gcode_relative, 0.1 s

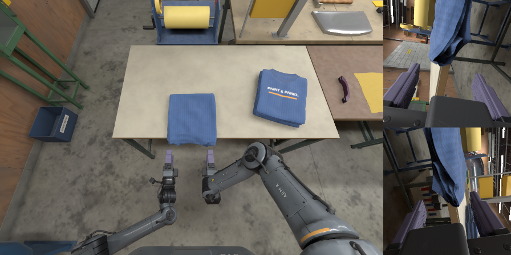R 372 -97 -1, 99 1 -15, 15 0 99, 71. L 370 117 1, 99 1 -14, -14 0 -99, 84. Base. Head 0 69. Camera 216 0 815, 36 0 -93, 0 -100 0

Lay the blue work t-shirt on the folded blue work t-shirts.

T1 G91 G1 X5.4 Y-2.9 Z-0.9 A0.0 B-0.2 C-0.2 S80.7
T2 G91 G1 X5.8 Y-2.6 Z0.0 A0.0 B0.0 C-0.3 S84.2
